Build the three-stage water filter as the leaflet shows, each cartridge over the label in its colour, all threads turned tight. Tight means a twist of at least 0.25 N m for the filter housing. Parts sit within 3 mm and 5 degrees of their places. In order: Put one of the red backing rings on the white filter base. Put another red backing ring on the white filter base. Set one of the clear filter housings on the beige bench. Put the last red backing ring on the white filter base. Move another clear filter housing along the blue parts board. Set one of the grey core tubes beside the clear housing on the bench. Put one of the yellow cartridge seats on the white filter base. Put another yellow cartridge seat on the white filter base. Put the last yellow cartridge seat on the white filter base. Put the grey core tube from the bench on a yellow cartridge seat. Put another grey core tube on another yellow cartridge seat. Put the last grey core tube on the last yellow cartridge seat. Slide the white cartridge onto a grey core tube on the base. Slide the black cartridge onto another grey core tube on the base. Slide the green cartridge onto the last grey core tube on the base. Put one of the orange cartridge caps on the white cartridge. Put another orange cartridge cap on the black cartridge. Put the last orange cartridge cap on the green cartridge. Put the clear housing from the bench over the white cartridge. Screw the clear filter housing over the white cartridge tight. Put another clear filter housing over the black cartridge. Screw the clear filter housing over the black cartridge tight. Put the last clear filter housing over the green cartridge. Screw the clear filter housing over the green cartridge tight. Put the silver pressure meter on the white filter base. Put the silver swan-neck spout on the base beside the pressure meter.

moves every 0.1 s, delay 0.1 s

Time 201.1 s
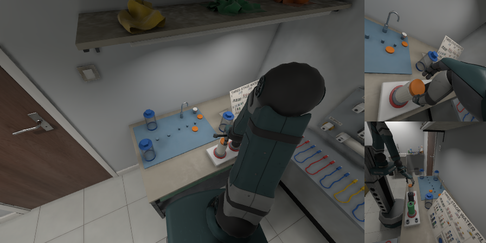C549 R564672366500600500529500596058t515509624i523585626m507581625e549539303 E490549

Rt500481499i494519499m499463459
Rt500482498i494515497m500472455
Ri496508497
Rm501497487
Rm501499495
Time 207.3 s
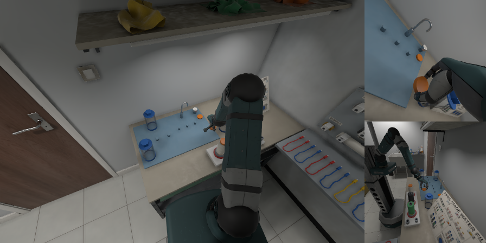C549 R559688402525597505483499599028t515517624i515574626m507545563e548557328 E490549

R544471474499510500500
R544470473499511500500
R544470473500511500500
R542471474500510499500
R539474475499509499500
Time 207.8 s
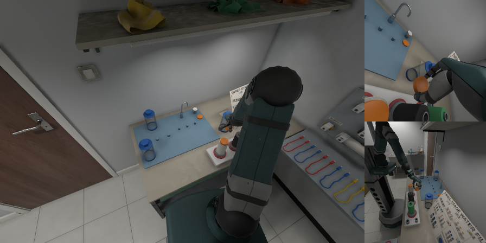C549 R580672388525597500501499600028t515517624i515574626m507545563e555545312 E490549

R533481479499508500500
R524489485500506500500
R515496491500504500500t500508499i501492499
Rt500505499i501495499m500500501
R503500498i501496499m500499503
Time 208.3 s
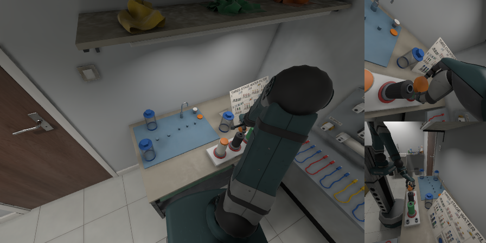C549 R592665379525597497512500599028t515517624i515574626m507545563e556542305 E490549

Ri501495499
Rt500507499
Ri500493499
Rt500508499i500492499m500500499
Rt501509499i501491499
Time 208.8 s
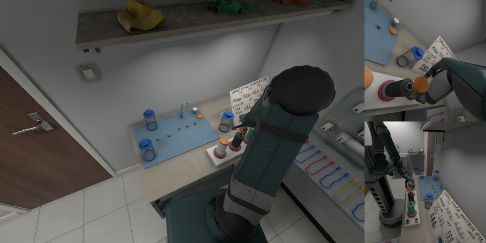C549 R593665379526597497512500599027t515517624i515574625m507544565e557542305 E490549

Rt500510499i501490499m500501498
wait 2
Rt501510499m500500499
hold
R500503500
R500509500t501508499i501492499
R500513500t500505499i500495499m500500501
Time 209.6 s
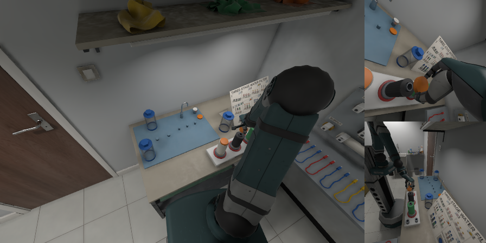C549 R593666379526597497512500599027t515517624i515574626m507545563e557543306 E490549

R500516501i500496499m500499502
R500516500m500499503
R500517500t500507499i501495499
R500514500i501493499
R500510500t500508499i501492499m500501499
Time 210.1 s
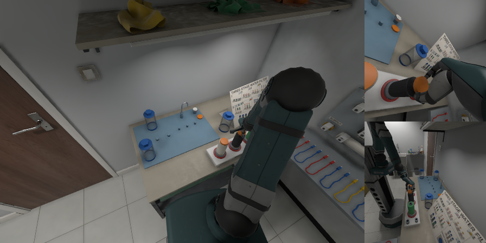C549 R593674379525597497512500599027t515517624i515574625m507544566e560547312 E490549

R499506500t500509499i501491499m500501498
R499504500t500510499
R500503500t501510499i501491499m500500498
hold
hold
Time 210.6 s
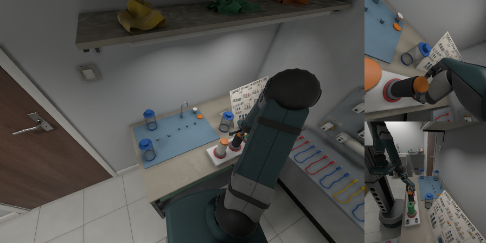C549 R593677379525597497512500599027t515517624i515574625m507545563e561548313 E490549

hold
Rt500505499i500495499
Rt499500500i500499500
Rt500498500i500502500
Rt500496500i500504500
Rt500494500i500508500m500499503
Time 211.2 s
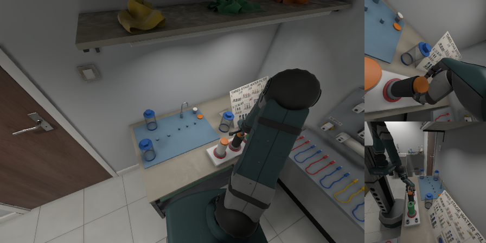C549 R593677379525597497512500599031t515515624i515576625m507545563e561548313 E490549

Rt500494500m500499506
Rt500498500
Ri500501500m500500506
Rm500500506
hold
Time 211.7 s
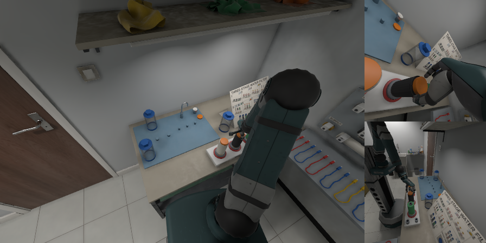C549 R593677379525597497512500599037t515511624i515583625m507543571e561548313 E490549

hold
R500493500
R500487500
R500487500
R500492500
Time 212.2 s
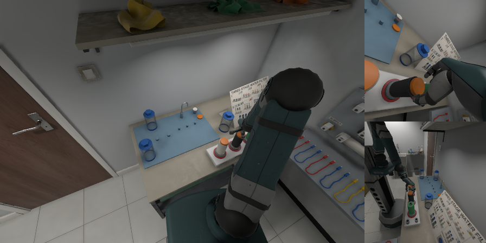C549 R593673379526597497512500599037t515511624i515583625m507544574e559546311 E490549

R500496500m500500501
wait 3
Rt500499500i501501500
Rt500494501i502507501m499501511
Rt500486501i505512501m498514534
Rt500480499i506519499m499544548
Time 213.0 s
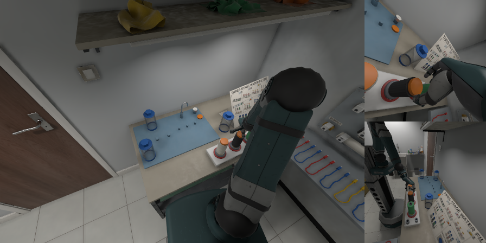C549 R592672379525597497512500599042t515508625i516586626m506543580e559546310 E490549

Rt500482498i506514499m501558539
Ri505510498m502550518
Ri503505499m501525502
Rm500511499
hold
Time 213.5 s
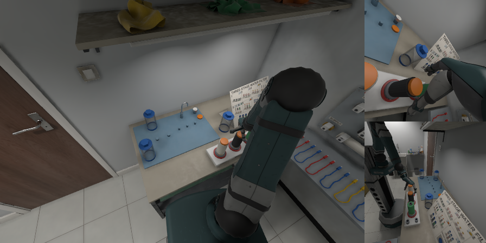C549 R592672379525597497512500599096t515488623i523603625m506603625e559546310 E490549

R495499508500500501500t500511501i500489500m500488500
R486497523501500503500m500488500
R478496536502500506500t500515501i500488500m500488500
R473497544503501507500t500512500i500490500m500488500
R470499547503501508500t500512500i500495500m500489500
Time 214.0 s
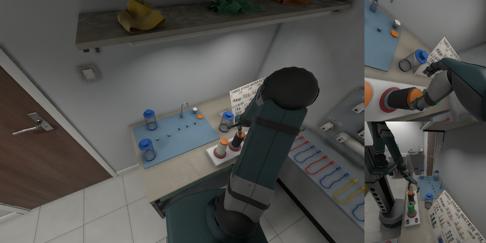C549 R586671390520598499513499599077t515501624i523592625m506593625e556548315 E490549

R468500547502501508500t500506500i500495500m500495500
R467502547502502508500t500504500i500496500m500496500
R467503546502502508500t500503500i500498500
R467510544502502508500t500502500i500497500
R469521541502502507500t500504500m500498500
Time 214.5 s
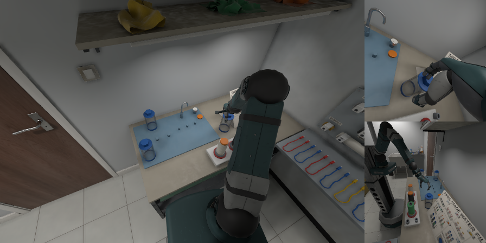C549 R570672415506600501516498599058t515511624i523584625m506583625e552557327 E490549

R471530538502503507500t501500500m501500500
R473534536502503506500t500499500
R473536535502502506500m500501500
R473536534501503506500t500499500
R472536534501503506500
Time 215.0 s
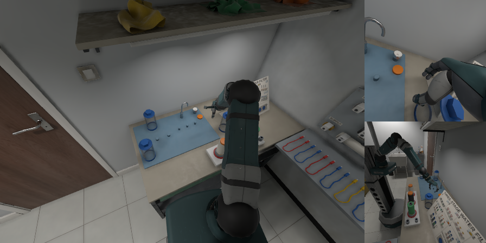C549 R555688434494600503521498598057t515511624i523583625m507583625e547578342 E490549

R472536534501503506500
R474536532501503506500
R477534528501503505500
R483529521501502504500
R489522513
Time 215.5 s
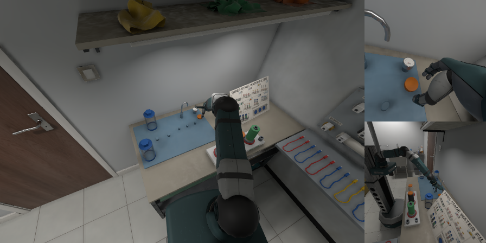C549 R541707451484599503526501597057t515511624i523583625m506583625e542603351 E490549

R495513506501501501500
hold
R500501500501500500500
hold
R500500500
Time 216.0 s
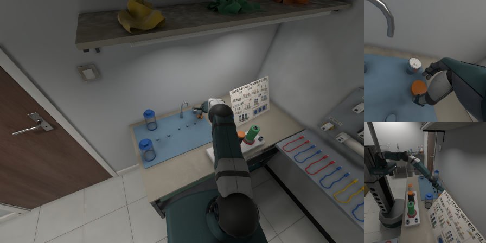C549 R539711453483598505527500596057t515511624i523583625m506583625e541607352 E490549

hold
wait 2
R501504500
R502508500
R501510500
R500510500
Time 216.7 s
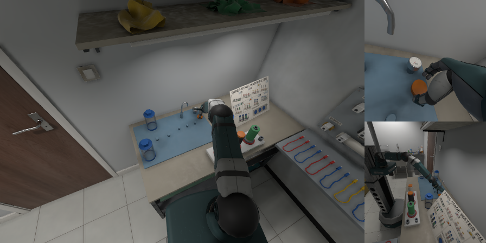C549 R540713453483598505527500596057t515511624i523583625m506583625e542610352 E490549

R500508500
R500506500
hold
hold
hold
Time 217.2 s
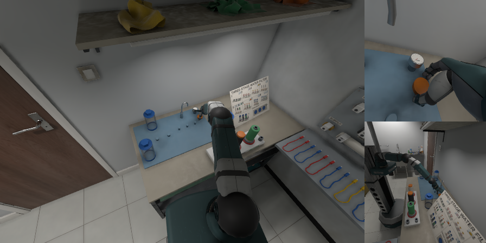C549 R539716454483598505527500596057t515511624i523583625m506583625e542612352 E490549

Rt500512500i500488500m500488500
hold
Rt500512500i500488500m500488500
Rt500499500i500499500m500498500
Rt500504499i500499499
R500502499t501509498i500497499m500498499
Rt501512498i499495499m500497499
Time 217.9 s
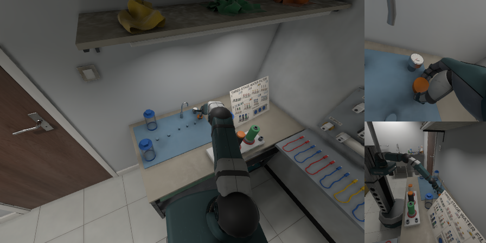C549 R540716454483598505527500596043t515517624i524575625m507575625e542612352 E490549

hold
Rt501511499i499493499m500495499
hold
hold
R504485497500501500500
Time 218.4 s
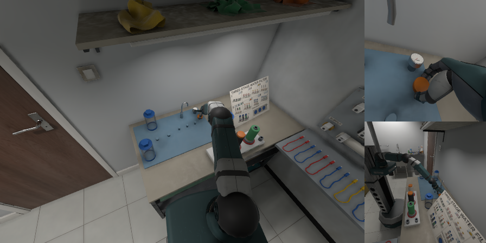C549 R540716454483598505527500596042t515518625i524575625m507575625e542612352 E490549

R509468493500502500500
R518457488500503500500
R525457483499504500500
R530458482499505500500
R531458481499505500500
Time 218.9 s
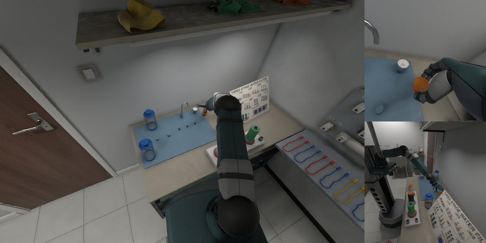C549 R550697447483598506533500595042t515518625i524574625m507575625e546589347 E490549

R531458480500505500500
R531459479500506500500
R531459479499506500500
R532461478499506500500
R536468476499506500500
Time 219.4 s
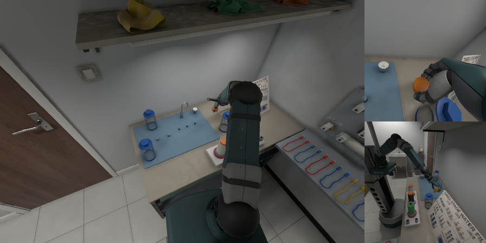C549 R566675436483598508542500591042t515518625i524574625m507575625e552569336 E490549

R540477472499507500500
R543485470499508500500
R544491468500509500500
R545494467500509500500
R545494467500509500500
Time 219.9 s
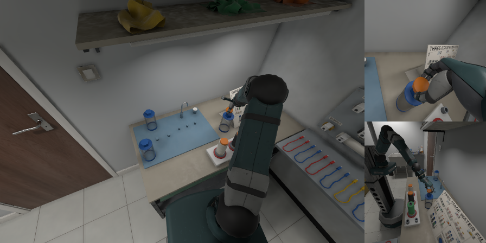C549 R587667420485598510555500583042t515518625i524574625m507575625e560559326 E490549

R545494466499509500500
R544494465499510500500
R544494465500510500500
R543494465500510500500
R540495467499509500500
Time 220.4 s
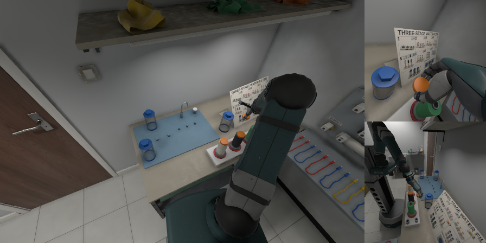C549 R610664402487598513569500572042t515518625i524574625m507575625e567553316 E490549

R536497471499508500500
R526501478500506499500
R516504486500504499500
R508503493
hold
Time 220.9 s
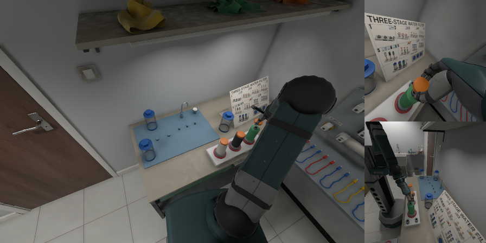C549 R621664392488598514576500565042t515518625i524574625m507575625e571552312 E490549

hold
hold
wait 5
R500505500
R501511500
R501516501
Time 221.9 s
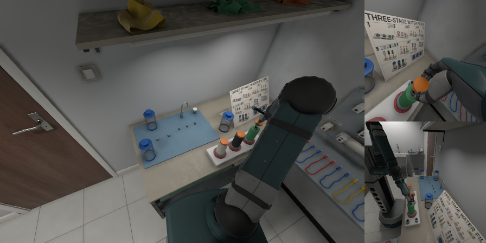C549 R621667392488598514576500565042t515518625i524574625m507575625e572553313 E490549

R500516501500500500500
R500516500
R500515500
R500512500
R500508500
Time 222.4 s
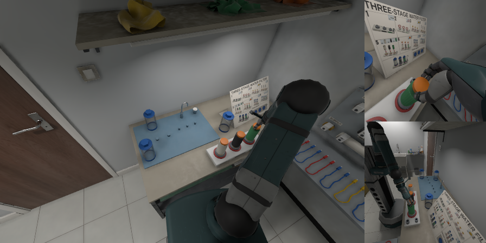C549 R621675392488598514576500565042t515518625i524574625m507575625e574557317 E490549

R500505499
R500504499
R500504500
R500504500
hold
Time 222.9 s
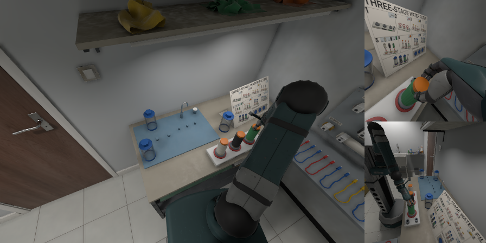C549 R622676393488598514576500565041t516519625i524574625m507574625e575558317 E490549

hold
hold
hold
Rt500505500i500497500m500498500
Rt500499500i500499500m500499500
Rt500498500i500502500m500502500
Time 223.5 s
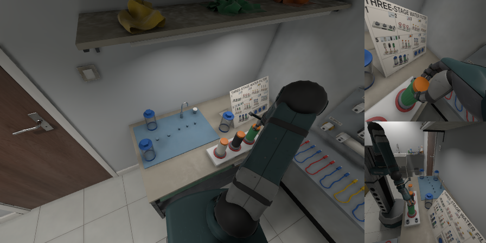C549 R622676393488598514576500565042t516518625i524575626m507575625e575558318 E490549

Rt500496500i500504500m500504500
Rt500493500i500509500m500509500
Rm500507500
Rt500496500i500504500
hold
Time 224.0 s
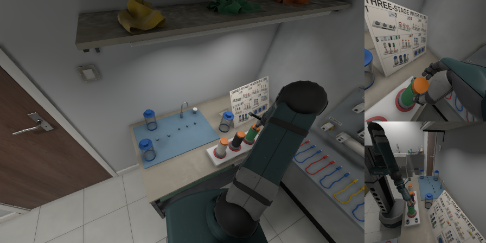C549 R622677392488598514576500565058t516511625i524583626m507583625e575558318 E490549

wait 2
R499483501t500489500i500511500m500511500
R496468504500498500500t500481499i500520499m500520500
R484466513498493498500t500482499
R473475525497488497500
R465484533497485496500
